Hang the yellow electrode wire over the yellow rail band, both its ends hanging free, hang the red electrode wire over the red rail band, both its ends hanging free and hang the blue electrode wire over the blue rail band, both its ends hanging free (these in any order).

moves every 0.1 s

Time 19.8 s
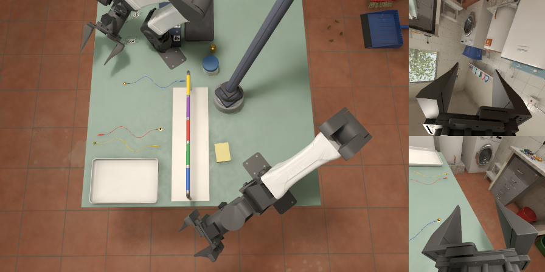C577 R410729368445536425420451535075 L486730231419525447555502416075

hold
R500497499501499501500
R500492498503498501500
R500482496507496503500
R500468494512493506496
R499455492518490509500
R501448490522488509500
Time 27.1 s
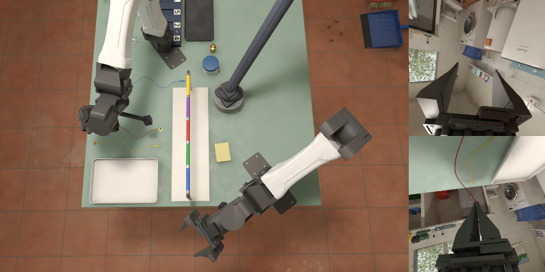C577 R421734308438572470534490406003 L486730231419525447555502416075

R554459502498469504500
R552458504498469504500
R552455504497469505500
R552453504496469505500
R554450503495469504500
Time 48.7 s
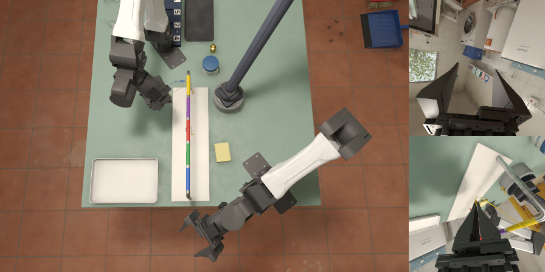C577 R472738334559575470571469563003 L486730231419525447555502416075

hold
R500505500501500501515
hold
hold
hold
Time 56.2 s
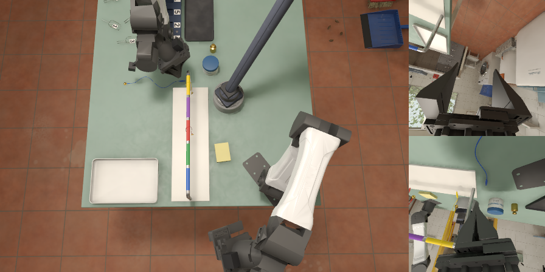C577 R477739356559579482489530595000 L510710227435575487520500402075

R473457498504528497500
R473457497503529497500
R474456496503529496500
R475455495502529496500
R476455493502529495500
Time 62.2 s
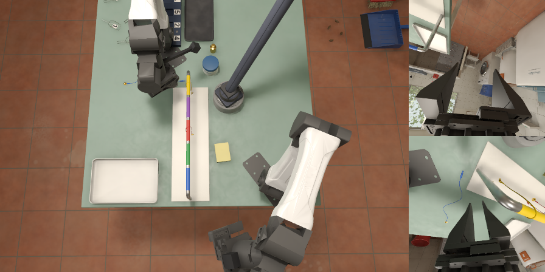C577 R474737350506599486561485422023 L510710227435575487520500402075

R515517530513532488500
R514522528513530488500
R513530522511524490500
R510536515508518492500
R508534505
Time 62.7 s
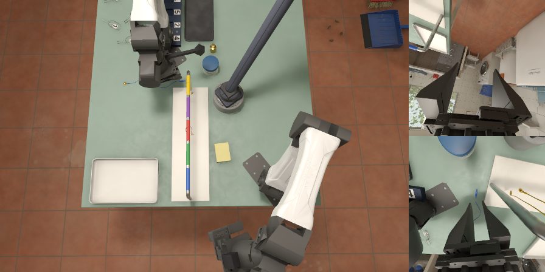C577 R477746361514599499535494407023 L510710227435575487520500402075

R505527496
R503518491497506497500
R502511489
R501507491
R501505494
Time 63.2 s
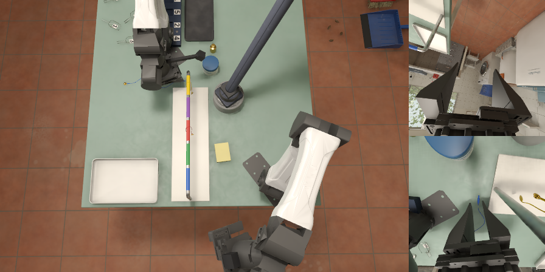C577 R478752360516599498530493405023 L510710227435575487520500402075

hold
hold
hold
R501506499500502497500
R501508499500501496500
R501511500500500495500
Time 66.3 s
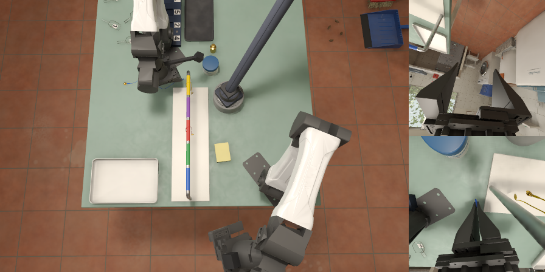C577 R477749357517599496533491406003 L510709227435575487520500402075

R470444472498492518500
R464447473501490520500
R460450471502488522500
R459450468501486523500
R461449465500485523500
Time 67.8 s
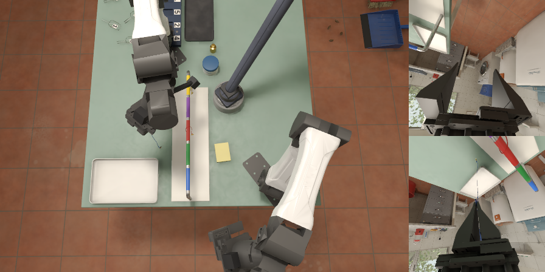C577 R466704305466586463578503437003 L510709227435575487520500402075

R513477441490479519500
R513478444490480518500
R511480450491482517500
R510483455492485515500
R508486462494487513500
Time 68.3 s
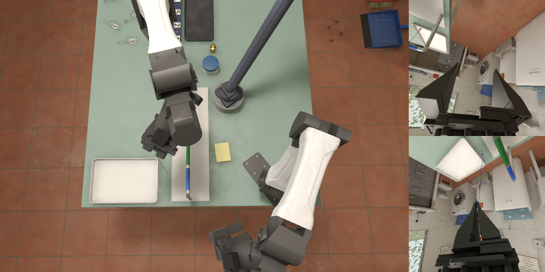C577 R471697287463575446588511454003 L510709227435575487520500402075

R507489468495489511500
R505493475496491509500
R504495481
hold
R503498488498497504500
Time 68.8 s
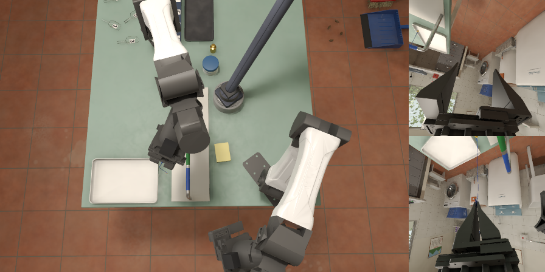C577 R472694280462570440591517462003 L510709227435575487520500402075

hold
hold
hold
hold
hold
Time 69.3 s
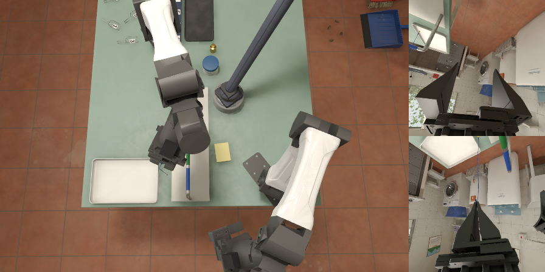C577 R472693280462570439591518463003 L510709227435575487520500402075

hold
R508503492
R512505492499498502500
R520510492500496502500
R529515492501495502500
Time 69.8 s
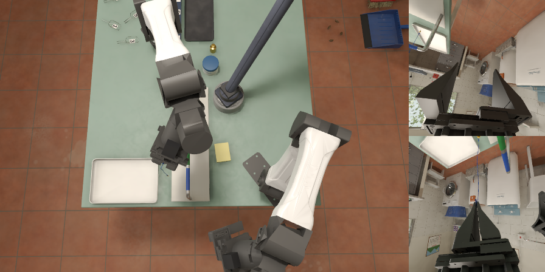C577 R473694280462570439591518464003 L510709227435575487520500402075

R538522493503493502500
R546529493504492503500
R552536493505491503500
R553539493505491503500
R550542493504491503500
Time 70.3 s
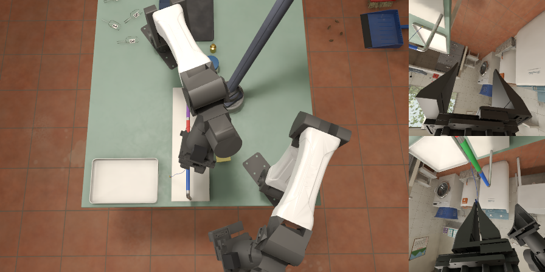C577 R488701279467572439594522475003 L510709227435575487520500402075

R543544494504491503500
R533548495503491503500
R525552495502490504500
R517553494500488504500
R512547494498486503500
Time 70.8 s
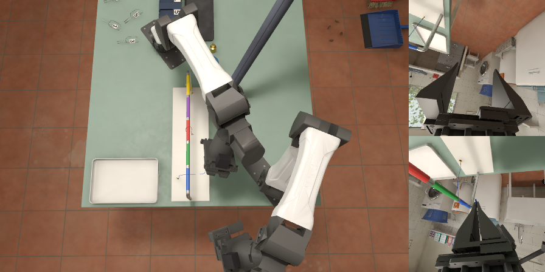C577 R499720280469576442595529487003 L510709227435575487520500402075

R510535492494485501500
R511521489491485498500
R512511486489486497500
R512506485489487496500
R511503487491489497500
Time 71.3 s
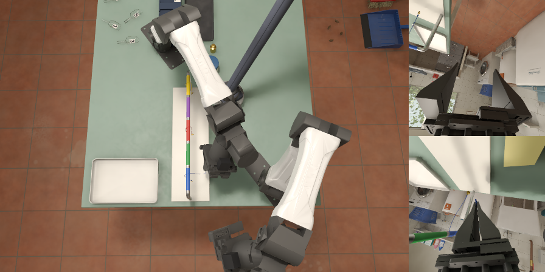C577 R499737281473575440594534500003 L510709227435575487520500402075

R509500489493491497500
hold
hold
R506488495
hold
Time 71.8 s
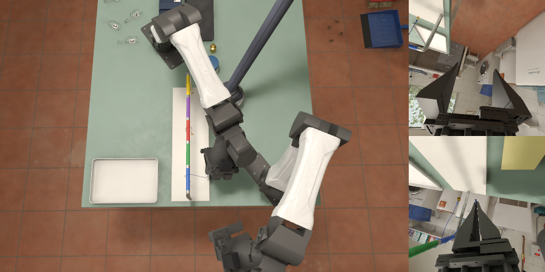C577 R500739279477574436594533504003 L510709227435575487520500402075

hold
hold
hold
hold
hold
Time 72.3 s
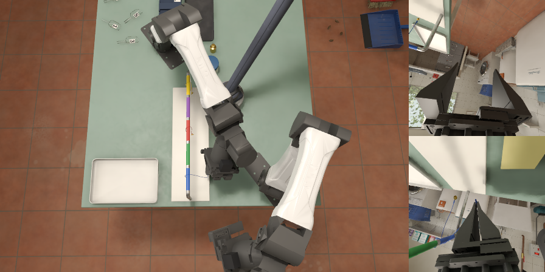C577 R500739278478573436594533505003 L510709227435575487520500402075

hold
R503489499497498498515
hold
hold
hold
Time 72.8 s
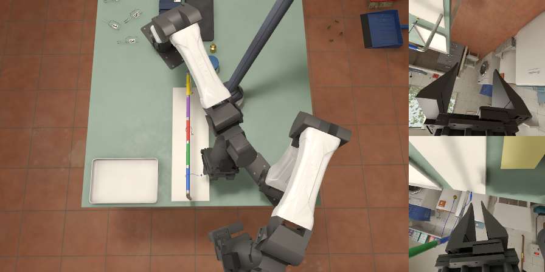C577 R500739278478573436594533505018 L510709227435575487520500402075

R503488500
R505485500
R507480500
R511468500
R514453499
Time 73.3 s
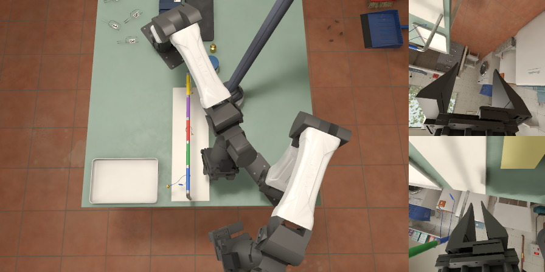C577 R500739278478573436594533505018 L510709227435575487520500402075

R515437499
R513427500
R505427505499499499500
R497433511
R492444514
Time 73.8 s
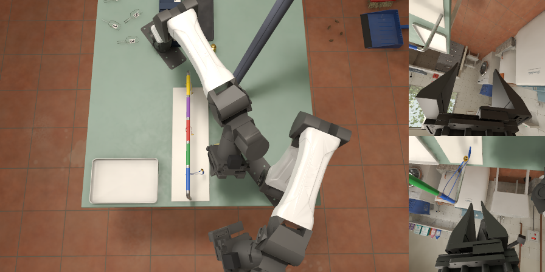C577 R505714275482568429596529504018 L510709227435575486520500402075

R492458515
R492478514
R493497513
R494509512
hold
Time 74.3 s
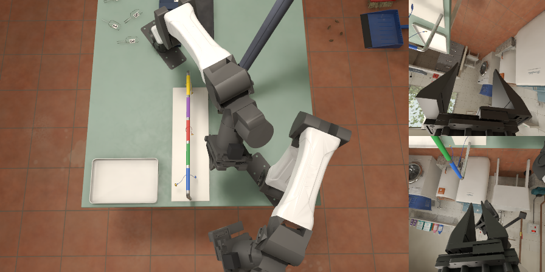C577 R503698277483568429596528503018 L510709227435575486520500402075

hold
hold
R499508503
hold
hold
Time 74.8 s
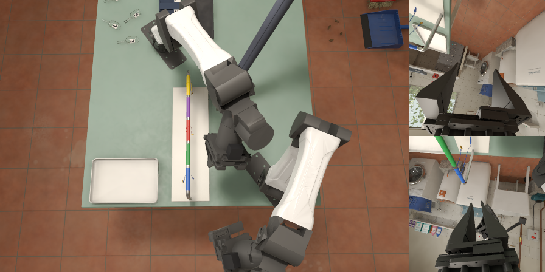C577 R502699278481571432595530505018 L510709227435575486520500402075

hold
hold
hold
hold
hold
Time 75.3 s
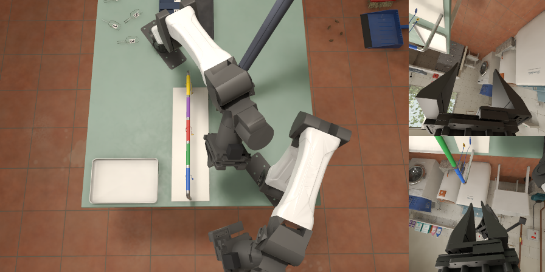C577 R502699278481571432595530505018 L510709227435575486520500402075

hold
hold
hold
hold
hold
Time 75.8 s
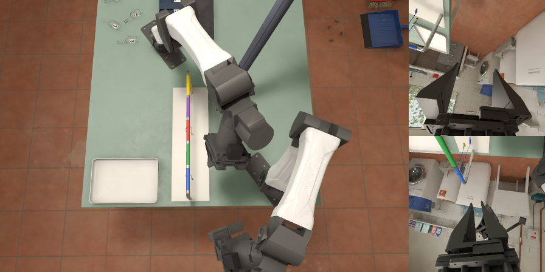C577 R502699278481571432595530505018 L510709227435575486520500402075

hold
hold
hold
hold
hold
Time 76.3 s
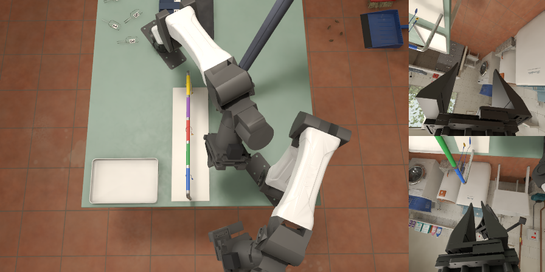C577 R502699278481571432595530505018 L510709227435575486520500402075

hold
hold
hold
hold
hold
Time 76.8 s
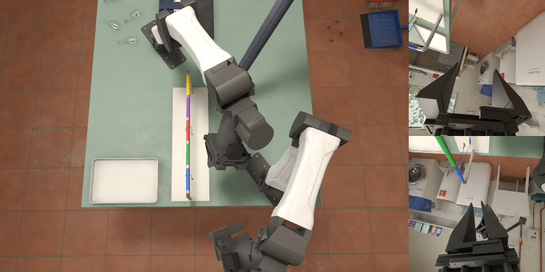C577 R502699278481571432595530505018 L510709227435575486520500402075

done
